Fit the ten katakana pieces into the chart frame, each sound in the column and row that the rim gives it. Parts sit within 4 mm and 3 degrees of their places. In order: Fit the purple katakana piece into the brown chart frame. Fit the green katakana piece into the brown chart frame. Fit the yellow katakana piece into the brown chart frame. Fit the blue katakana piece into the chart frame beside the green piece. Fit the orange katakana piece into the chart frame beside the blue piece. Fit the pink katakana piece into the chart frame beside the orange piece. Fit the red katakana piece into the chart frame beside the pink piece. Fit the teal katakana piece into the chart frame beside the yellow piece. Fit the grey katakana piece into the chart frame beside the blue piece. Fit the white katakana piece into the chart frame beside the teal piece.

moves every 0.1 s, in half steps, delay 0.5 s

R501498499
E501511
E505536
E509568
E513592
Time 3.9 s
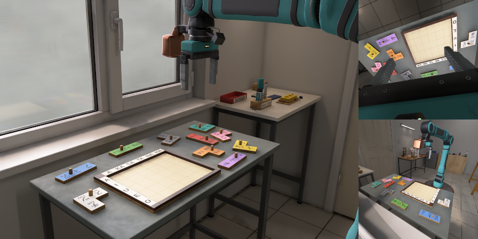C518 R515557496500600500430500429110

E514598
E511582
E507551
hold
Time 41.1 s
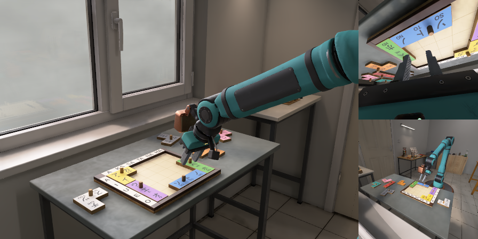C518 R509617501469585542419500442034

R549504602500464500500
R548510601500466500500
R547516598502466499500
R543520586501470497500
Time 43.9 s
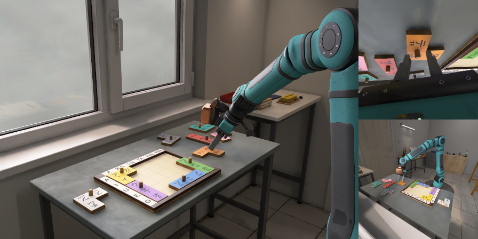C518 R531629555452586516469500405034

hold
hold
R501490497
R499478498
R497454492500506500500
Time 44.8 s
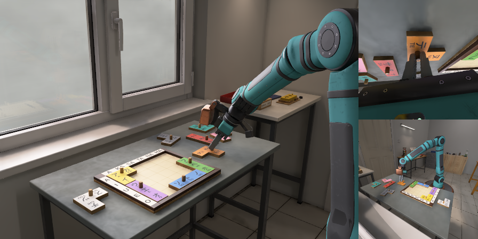C518 R531630555452586516469500405010

R475474457501542502500
R474484455500542500500
R475488454500542500500
R475488454502542499500
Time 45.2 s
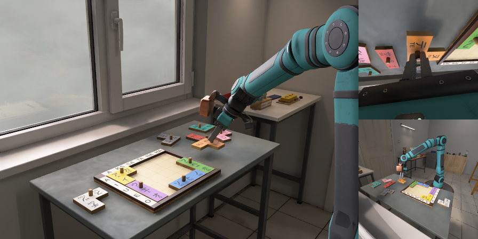C518 R530619553453586519462500408010

R476490455500542500500
R474490455500540500500
R475494455500542500500
R476494455500542500500
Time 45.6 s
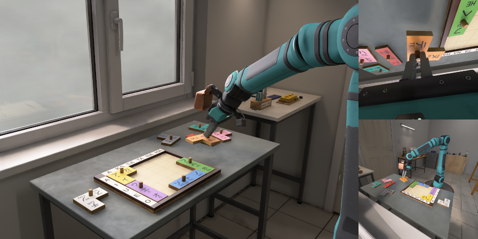C518 R525613545459586531439500421010

R476494456500542500500
R475498454500542500500
R474500455500542500500
R477500455499542502500
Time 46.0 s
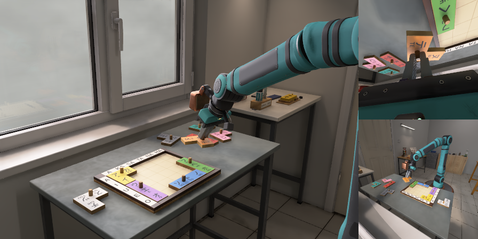C518 R521612537470586541420500440010

R476502455499542502500
R475504455500542500500
R477506456500542500500
R478506456500544500500
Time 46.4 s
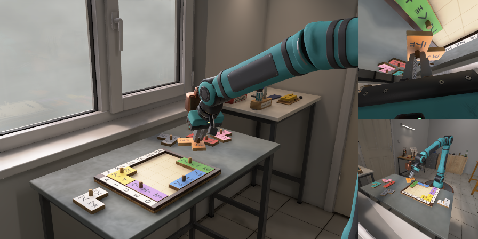C518 R516612529482586547407500464010

R477506456500544500500
R478510455500542500500
R478516458500538500500
R483526465500532500500
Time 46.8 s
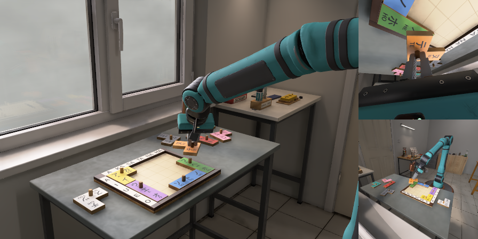C518 R511612520496586551400500491010

R484538471500526500500
R491540480498518501500
R496534489498510501500
R500518496
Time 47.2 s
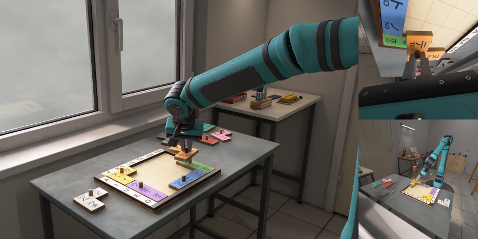C518 R506614512510586550402500520010

R501508497
hold
hold
hold
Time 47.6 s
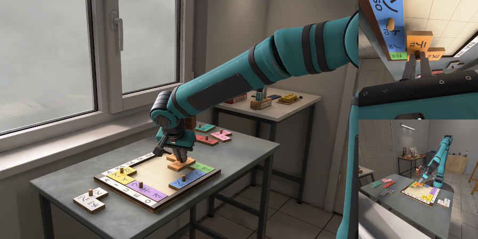C518 R503621506519586548407500537010

hold
hold
hold
R503498501
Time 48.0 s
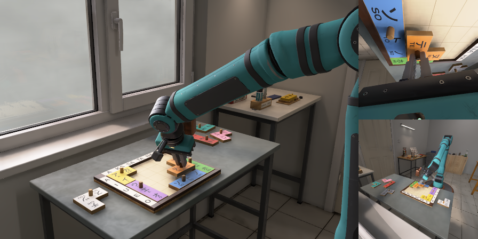C518 R503624506520586547408500539010

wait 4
R499498498
R499500498
R499504498501498502500
R501508497
R504510498
R506510500
R506510500
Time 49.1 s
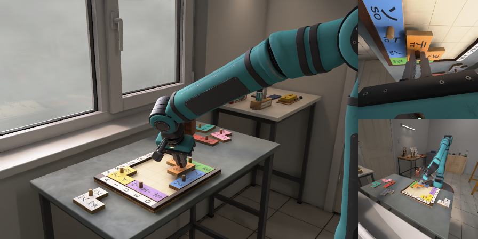C518 R503624506519586547408500539010

R506508500
R504504498
R502502499502500499524
hold
